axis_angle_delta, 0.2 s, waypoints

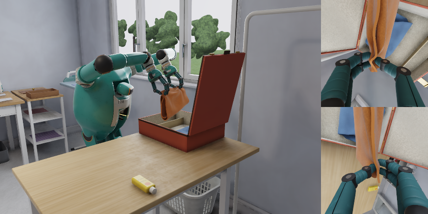R 487 -90 319, 50 0 -87, 87 1 50, 0, tips 0 -3 143, 12 14 146, -12 14 146. L 486 115 323, 51 0 -86, -86 0 -51, 6, tips 0 9 143, 12 -15 145, -12 -13 145. Base. Camera 1183 -1424 624, -46 85 -25, 88 47 -1

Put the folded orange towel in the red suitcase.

right position: 2.1 2.2 -0.2; rotation: -0.13 0.98 0.15 0.3; thumb: 0.0 2.2 -1.4; index: 0.0 -1.9 -0.9; middle: 0.0 -1.9 -0.9
left position: 3.8 2.2 -0.2; rotation: 0.31 0.95 -0.02 0.2; gripper: 0.0; thumb: 0.0 -2.2 -1.3; index: 0.0 1.7 -0.8; middle: 0.0 1.5 -0.7
base: 0.0 0.0 0.0
